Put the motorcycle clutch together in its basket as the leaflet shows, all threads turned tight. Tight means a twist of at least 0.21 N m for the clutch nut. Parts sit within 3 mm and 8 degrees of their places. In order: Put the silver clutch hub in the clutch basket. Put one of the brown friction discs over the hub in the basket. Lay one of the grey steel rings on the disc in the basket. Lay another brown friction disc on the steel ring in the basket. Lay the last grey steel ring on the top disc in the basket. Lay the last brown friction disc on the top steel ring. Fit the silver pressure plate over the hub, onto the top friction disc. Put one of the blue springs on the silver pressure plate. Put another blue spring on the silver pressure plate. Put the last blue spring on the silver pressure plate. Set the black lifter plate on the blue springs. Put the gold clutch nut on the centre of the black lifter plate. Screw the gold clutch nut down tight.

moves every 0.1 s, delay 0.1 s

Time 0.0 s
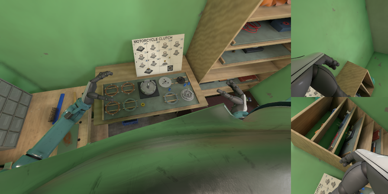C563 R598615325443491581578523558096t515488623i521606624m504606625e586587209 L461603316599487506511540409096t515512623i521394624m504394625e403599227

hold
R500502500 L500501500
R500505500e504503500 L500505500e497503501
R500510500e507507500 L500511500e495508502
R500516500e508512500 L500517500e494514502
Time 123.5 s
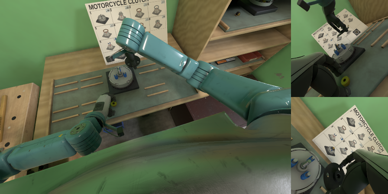C563 R484598352513599506471498596047t515506624i515591626m507544563e550579313 L463618300506595529513528405039t515480624i524426625m507426625e393587239

R466501485500500501500e472493498
R478507490
R490511495
R498509498
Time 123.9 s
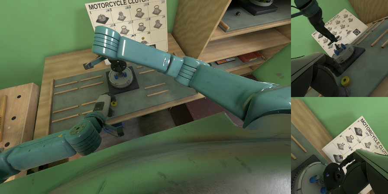C563 R468599344512599506471497596047t515506624i515591626m507544563e539576314 L463618300506595529513528405039t515480624i524426625m507426625e393587239

hold
R500500500
hold
hold
R500503501 L498501507493500502500
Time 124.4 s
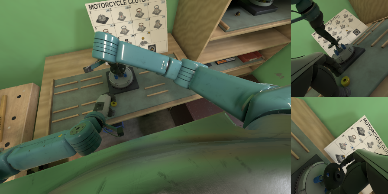C563 R467602344512599506471497596047t515506624i515591626m507544563e538577313 L463618300506595529513528405039t515480624i524426625m507426625e393587239

R500507501 L497501514485500504500
R501511501 L496501519482500504500
R501513500 L497502518482500503500
R500513499 L497506512487500502500
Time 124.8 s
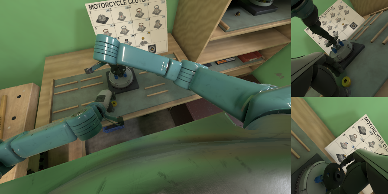C563 R467604344512599506471498596047t515506624i515591626m507544563e539578312 L461619304502599513513513402039t515480624i524426625m507426625e395585247

R500512500 L498512507493500502500
R500507500 L499515503497500501500
L500515500
L500510499
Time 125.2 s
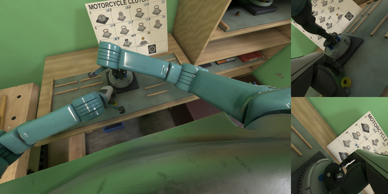C563 R467609344512599506471497596047t515505624i515591626m507544563e540580311 L460623307500600500513500401039t515480624i524426625m507426625e398585251

hold
hold
hold
Rt500504500i501496500 Lt500495500i500505500m500504500
Rt499500500i500499500
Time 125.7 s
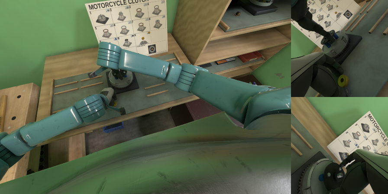C563 R467609344512599506471497596047t515505624i515591626m507544563e540580311 L460626307500600500512500401039t515480624i524426625m507426625e398585250

Rt500499500i500501500 Lt500495500m500504500
Rt500498500i499502500 Lt500496500i500505500m500504500
Ri500502500 Lt500496500m500504500
Rt500497500i500503500 Lt500496500i500505500m500504500
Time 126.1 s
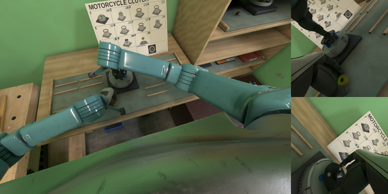C563 R467609344512599506471497596050t515504624i515593626m507544563e540580311 L460626307500600500512500401028t516475624i524432625m507430625e398585250

Rt500490500i500507500m500499504 Lt500501500i500499500m500504501
Rm500500506 Li500499500m500504501
Rm500500506 Lt500494498i500503499m500501499
Rm500500506 Lt501486497i499507499m499503498
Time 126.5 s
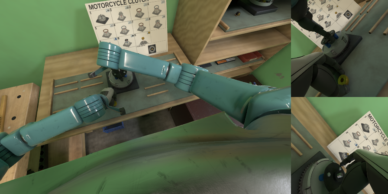C563 R467609344512599506471497596059t515498625i515598626m507544565e540580311 L460626307500600500513500401026t515474625i524433626m507434626e398585250

Rm500499505
Lt500490498
R501496500m500500502 L500497500t500489497i499507498m500505498
R502489500 L500493500t501487497i499508498m500506498e499495505
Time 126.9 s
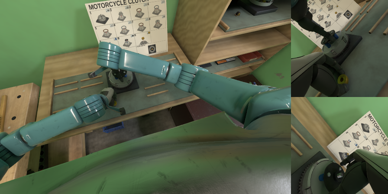C563 R467609344512599506471497596063t515493624i515600625m507543573e540580311 L460626307500600500513500401023t516472624i524434626m506434625e398585250

R509486501501497500500 L500488501
R521490503503492501500 L500485501
R532495504504487501500 L501487500t501486496
R539497505504484501500e556500505 Lt501484495i499509497m500507497
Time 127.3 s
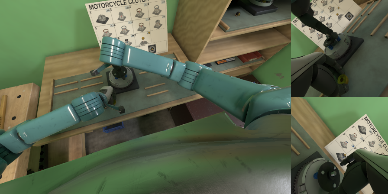C563 R471605344511599509466495594064t515493624i515600625m507543574e545579313 L460621307500600500513500401022t515472624i524434626m506434625e397584252

R542498505504484501500e561497502 Lt501482495i498510497m500508497
R543498504504484501500 Li498511497
R542499504504483501500 L500500500t502482494
R542498505504483501500
